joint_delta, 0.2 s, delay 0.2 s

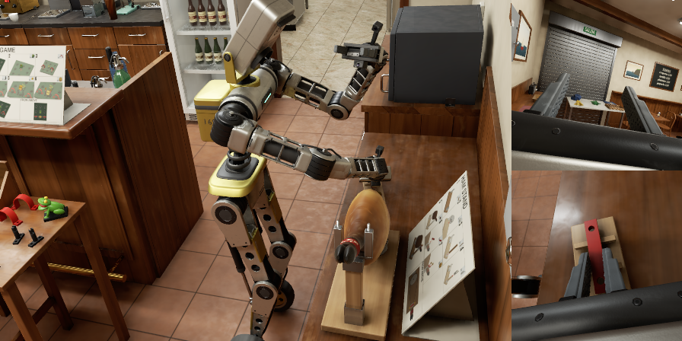R joints 67 0 -106 52 -48 40 -78, 446 151 31, -15 70 -69, 98 20 0, 17. L joints 63 -2 -22 91 117 -56 144, 403 -86 620, -25 -88 40, -96 28 1, 70. Torso joints 473. Base. Camera 616 -1496 1122, -31 79 -53, 95 29 -11

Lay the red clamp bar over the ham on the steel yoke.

R570546472615497456590483 L501500500500500501501500 B500500500
